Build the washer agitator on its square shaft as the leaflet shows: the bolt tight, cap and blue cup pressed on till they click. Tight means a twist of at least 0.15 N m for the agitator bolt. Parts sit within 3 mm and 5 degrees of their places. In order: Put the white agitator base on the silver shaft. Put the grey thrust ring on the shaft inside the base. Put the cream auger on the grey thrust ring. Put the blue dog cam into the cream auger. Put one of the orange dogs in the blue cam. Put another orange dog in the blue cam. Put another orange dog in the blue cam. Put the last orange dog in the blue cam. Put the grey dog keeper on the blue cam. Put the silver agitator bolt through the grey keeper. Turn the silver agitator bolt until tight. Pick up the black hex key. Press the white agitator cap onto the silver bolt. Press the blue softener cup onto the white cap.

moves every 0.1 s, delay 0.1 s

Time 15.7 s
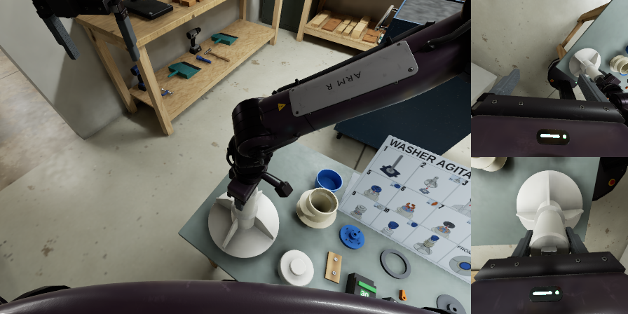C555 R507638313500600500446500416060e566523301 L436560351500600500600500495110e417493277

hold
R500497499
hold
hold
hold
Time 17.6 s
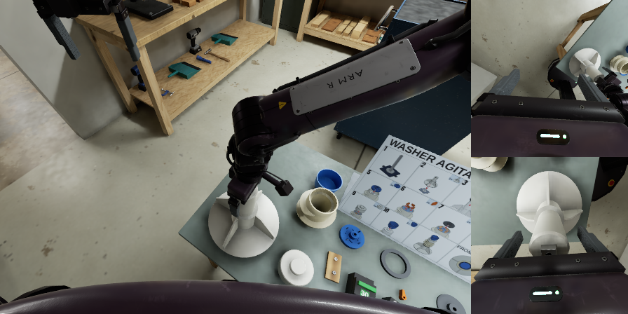C555 R507636314500600500446500416104e567521300 L437560352500600500600500495110e418493278

R515469498506500510500
R524492499510500516500e558497477
R530518500512500522500e570518475
R532528499512500523500
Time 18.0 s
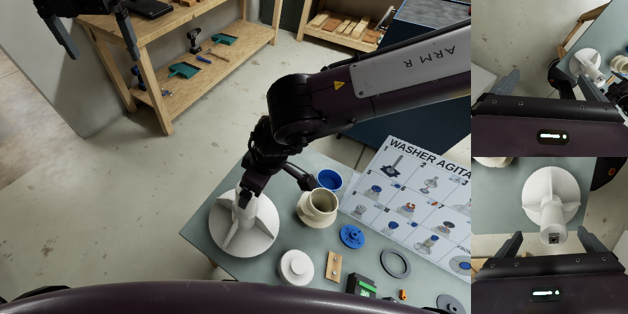C554 R513625314486599509446500416104e585516292 L437559352500600500600500495110e418493278

R531522498512500520500
R528516497511500517500
R526513496509501516500
R527511496509501516500e545545434
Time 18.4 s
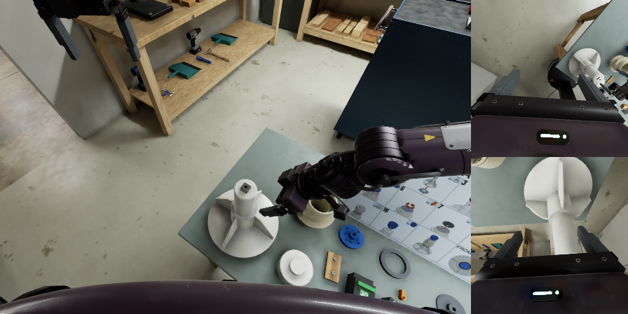C555 R525635313456586526447498415104e614532274 L436560352500600500600500495110e417493278

R531510496509500515500e535547427
R534510496509500515500e521537431
R538510497510500515500e509526438
R547511495510501516500e503518447
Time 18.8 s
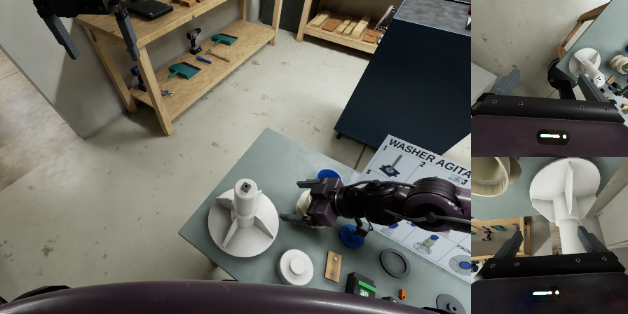C554 R539640312438569537446497416104e630550244 L436559352500600500600500495110e417493278

R556512493510501516500e501508462
R560513491508500512500e499499482 Le501501503
R560514488506500508500e501496496
R558515487503500505500e501496503
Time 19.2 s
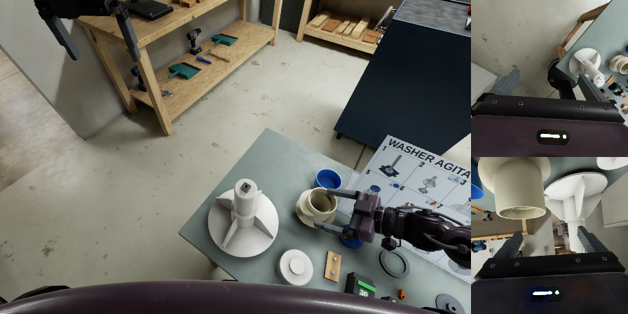C554 R563646310425548546446497416104e630555226 L436560352500600500600500495110e417493279

R557516485e501498504
R556517481500500498500e501498504 Le502502502
R554519476498501495500
R553522469496501493500
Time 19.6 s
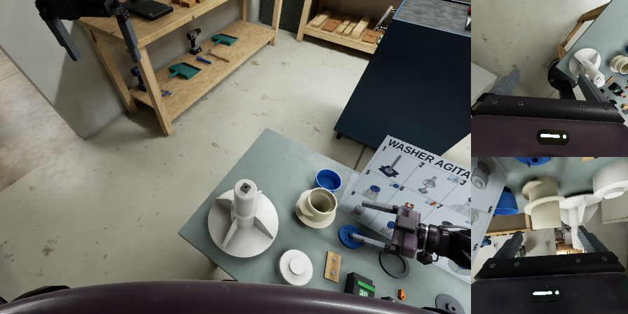C554 R589653303424544547447498416104e630554226 L436560352500600500600500495110e416493279

R550522468496500491500
R546523465495500490500
R539523468495500490500
R529525476496500492500
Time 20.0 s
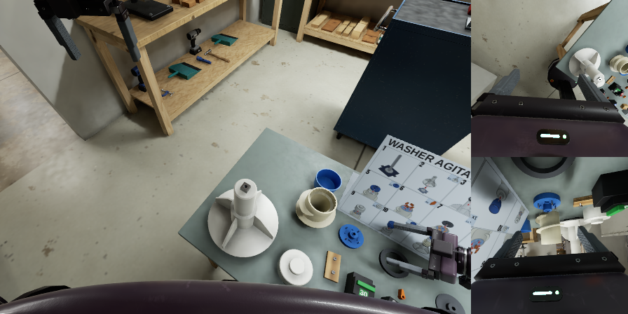C554 R612663288430557544446499416104e630553225 L436560352500600500600500495110e416493279

R517526485497500495500
R507524493499500497500e499518521
R501518498e498516514
R499508499e498509505
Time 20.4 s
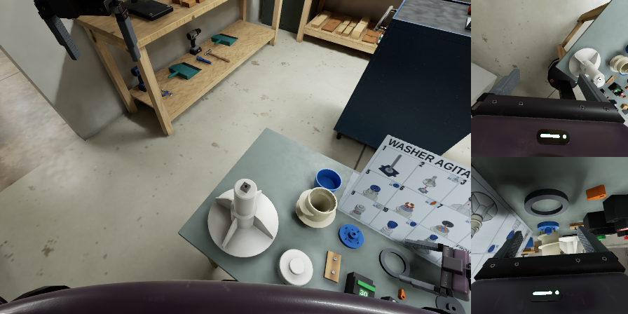C554 R621674281435564541446500416104e630558232 L436559352500600500600500495110e417493279

hold
hold
R498499500500500500500
R499503500
